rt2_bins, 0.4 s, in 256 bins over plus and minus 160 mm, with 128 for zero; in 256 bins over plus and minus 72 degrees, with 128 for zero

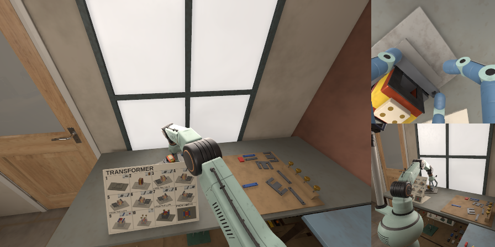R 669 164 73, 9 -21 -97, -69 -72 9, 69, tips 0 -54 146, 20 12 142, -36 34 146. Base. Camera 57 198 734, 84 -11 -53, -13 -99 0

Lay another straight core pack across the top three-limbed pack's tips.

0 126 132 126 125 127 126 159 128 128 128 128 128 128 128 128 128 128 128 128
